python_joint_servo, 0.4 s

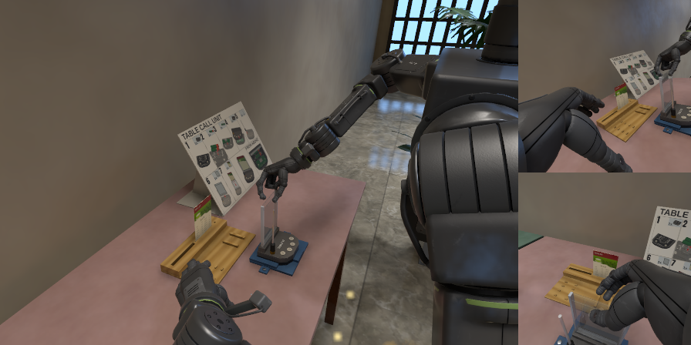R joints 85 60 -121 125 13 -29 121, 443 -120 177, -3 57 -82, 100 3 -1, 21, tips 13 22 104, 20 56 105, 5 56 105, -8 33 58, -18 33 49. L joints -21 25 15 124 79 -61 -20, 379 196 181, 8 -61 -78, -87 35 -36, 81, tips 13 10 103, 18 -89 104, 3 -89 105, -11 -90 102, -24 -88 86. Torso joints 830. Base. Camera 121 520 630, 43 -77 -47, -88 -48 0
right.servo_j([1.482, 1.056, -2.117, 2.175, 0.222, -0.512, 2.106])
right.gripper.move(0.021)
right.move_thumb(0.013, 0.022, 0.104)
right.move_index(0.020, 0.056, 0.105)
right.move_middle(0.005, 0.056, 0.105)
right.move_ring(-0.008, 0.033, 0.058)
right.move_little(-0.018, 0.033, 0.049)
left.servo_j([-0.366, 0.438, 0.255, 2.170, 1.385, -1.060, -0.355])
left.gripper.move(0.081)
left.move_thumb(0.013, 0.010, 0.103)
left.move_index(0.018, -0.089, 0.104)
left.move_middle(0.003, -0.089, 0.105)
left.move_ring(-0.011, -0.090, 0.102)
left.move_little(-0.024, -0.088, 0.086)
torso.move(0.830)
base.move(0.000, 0.000, 0.000)

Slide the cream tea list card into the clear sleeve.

right.servo_j([1.680, 0.899, -2.199, 1.943, 0.518, -0.349, 1.986])
right.gripper.move(0.022)
right.move_thumb(0.013, 0.021, 0.104)
right.move_middle(0.005, 0.057, 0.105)
right.move_ring(-0.008, 0.034, 0.056)
right.move_little(-0.017, 0.032, 0.050)
left.servo_j([-0.366, 0.437, 0.255, 2.167, 1.385, -1.059, -0.357])
